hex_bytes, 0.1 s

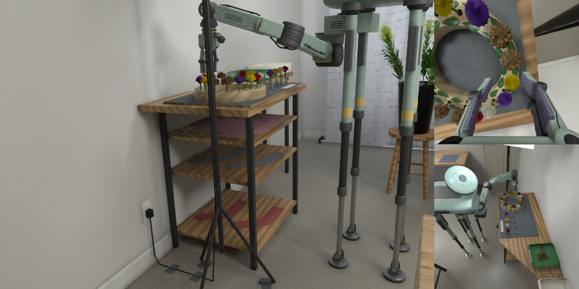R -39 125 1639, -4 100 3, -69 -1 -72, 56. Base. Camera 1130, -2 28 96, 100 6 0

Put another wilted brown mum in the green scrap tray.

86082D8047FE82173288D800800800
